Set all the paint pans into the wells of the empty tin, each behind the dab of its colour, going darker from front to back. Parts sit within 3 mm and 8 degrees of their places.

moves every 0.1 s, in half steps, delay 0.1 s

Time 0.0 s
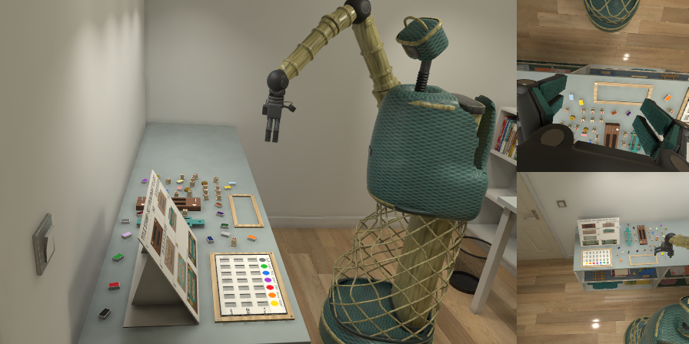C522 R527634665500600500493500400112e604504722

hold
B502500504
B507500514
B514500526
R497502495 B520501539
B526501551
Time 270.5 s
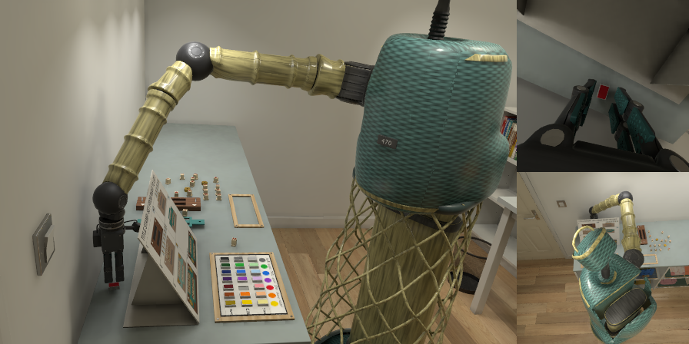C522 R415691498500600500533500406034e457552577

hold
hold
hold
R502500500
hold
hold
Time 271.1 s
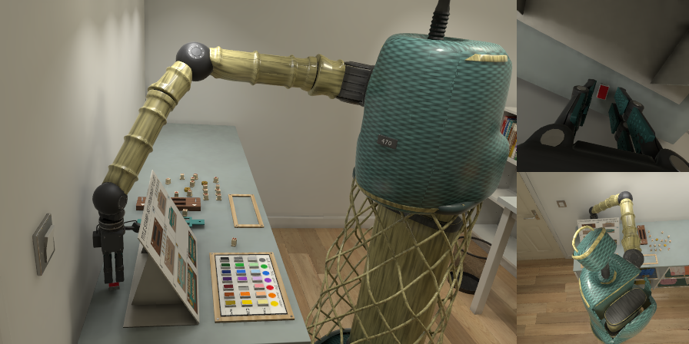C522 R415691499500600500533500406034e457552577

hold
R500512498500498500493
R500526498
R500532498500498500500
R502530498
R502520500
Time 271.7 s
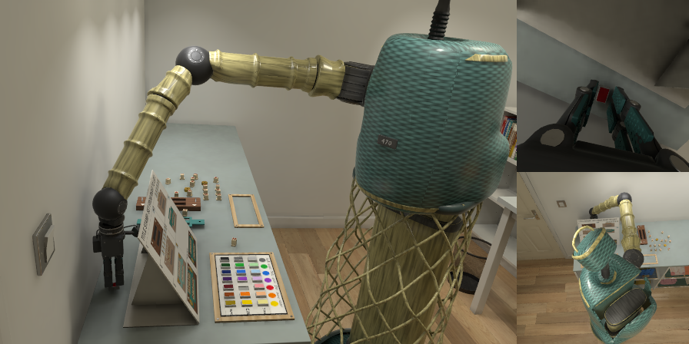C522 R415696498500600500534500406027e457555575

R502510500
hold
hold
R500498498500500500473
hold
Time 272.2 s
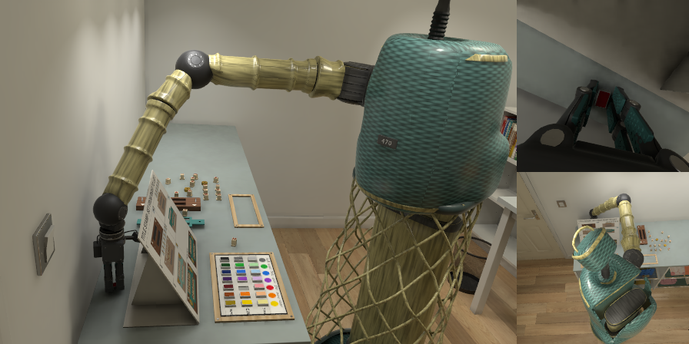C522 R415699498500600500534500406027e457557574

hold
R502500500
hold
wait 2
R502496500
R502492500
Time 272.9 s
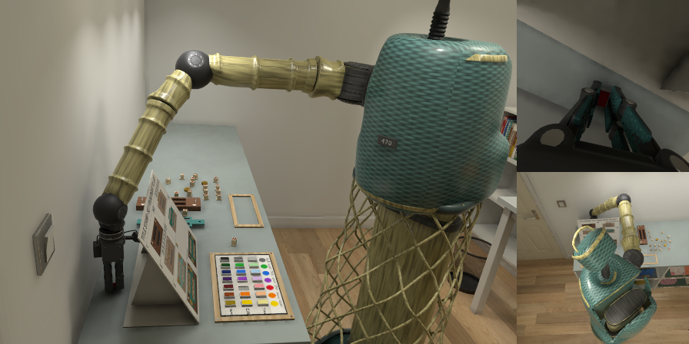C522 R415699498500600500534500406018e457557574

R500488500
R500486498500496500500e499496508
R500482498500484500500e497498514
R502480500500470500500
R504478501500456500500
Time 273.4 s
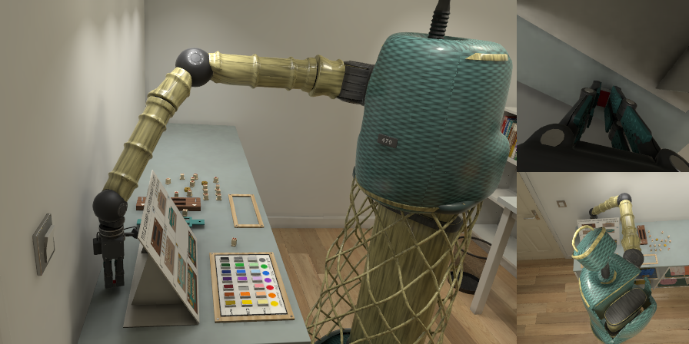C522 R415696498500600500540500408018e457556576

R506474501500448500500
R510472502500446500500e498488522
R510474500500446500500e498494522
R510476502500448500500e498492520
R510474500500448500500e499488518
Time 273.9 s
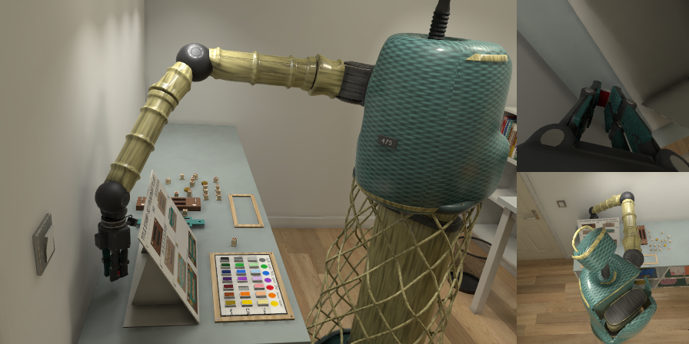C522 R417689499500600500577500436018e457553581

R512472500500446500500e499488518
R512476502500448500500e499492518
R508476501500450500500e499492516
R508478500500454500500e499496516
R506480499500460500500
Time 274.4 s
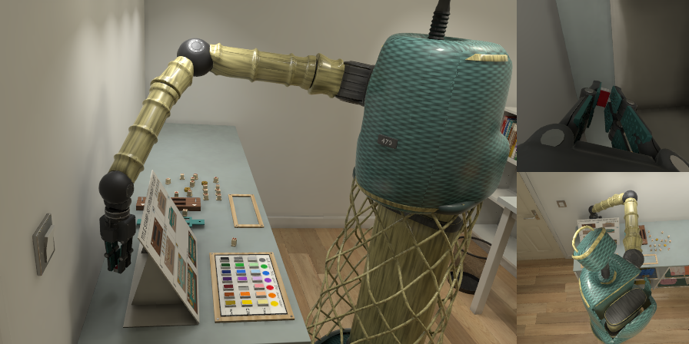C522 R420683499500600500598500481018e456550586

R504482501500466500500
R504486501500472500500
R502490500500480500500
R500488498500490500500
R502482498
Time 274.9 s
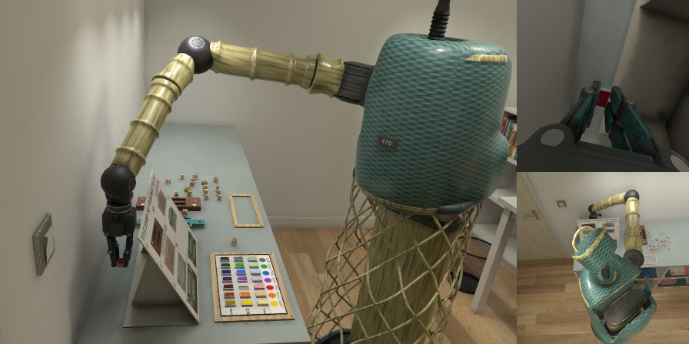C522 R421678499500600500599500512018e456548589

R502474500
R502464500
R502452498500504498500e502478513
R504444499502510498500e503476517
R504432499502516500500e506462522
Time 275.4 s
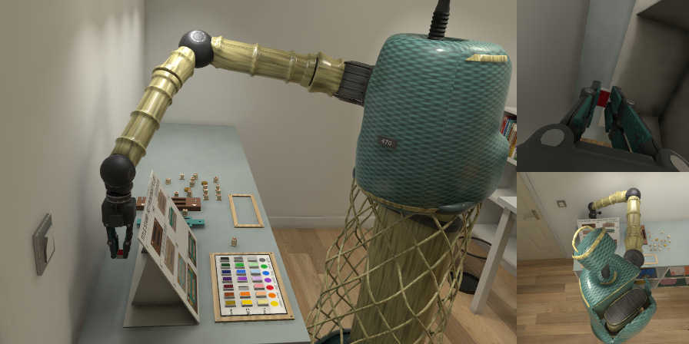C522 R421670499500600499599500511018e457543592

R506422499500520500500e506456520
R508418500500522500500e509454526
R512418500500522500500e510456524
R516418501500522498500e510456520
R518420499500522498500e511456518
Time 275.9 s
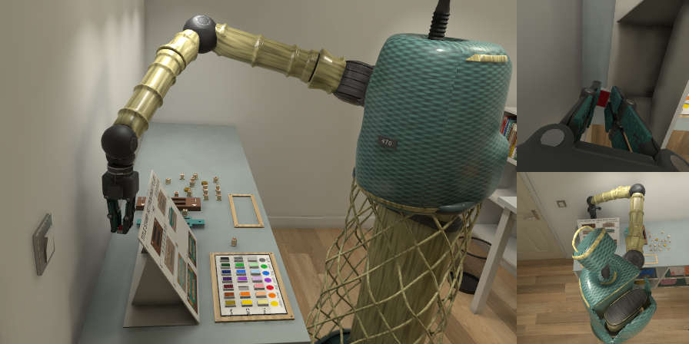C522 R423647499499600499600501491018e459529600

R524424501502522498500e512458521
R532426502502522498500e512460521
R540434503500520498500
R548446503500520498500
R558462503502520500500
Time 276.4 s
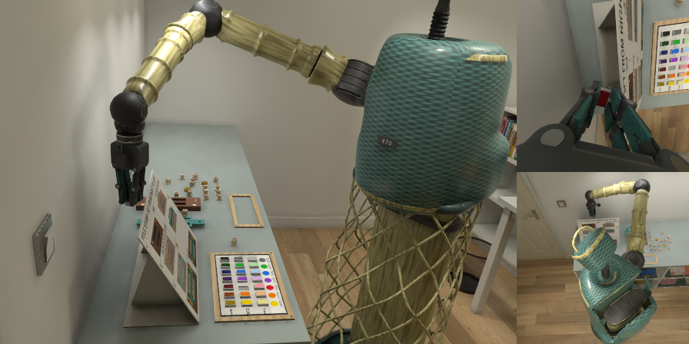C522 R430629500500600499596500473018e462520605

R565476502502518500500
R569490503500518498500e508482514
R569498503500518498500e506488511
R566504504500518498500e505488505
R564506504500518498500e506486503
